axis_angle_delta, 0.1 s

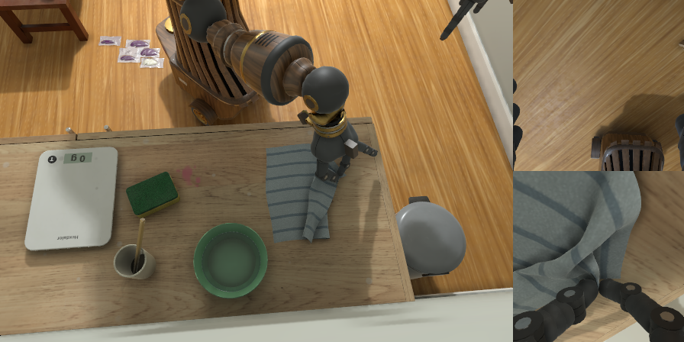R 716 -385 27, 38 -1 -92, 13 99 5, 0, tips 0 -9 145, 23 83 143, 0 8 147, -23 89 140. L 699 238 -10, 0 0 -100, 0 -100 0, 126, tips 0 76 145, 23 -74 147, 0 -74 147, -23 -74 147. Camera 753 -717 713, -23 30 -93, 76 65 2

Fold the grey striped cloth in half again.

right position: -1.2 -0.9 1.1; rotation: 0.13 -0.96 -0.23 15.9; thumb: 0.0 0.9 -0.4; index: 0.0 -0.3 0.1; middle: 0.0 -1.2 -0.6; ring: 0.0 0.1 -0.1
left position: 0.0 0.0 0.0; rotation: -0.07 -0.71 -0.70 0.1
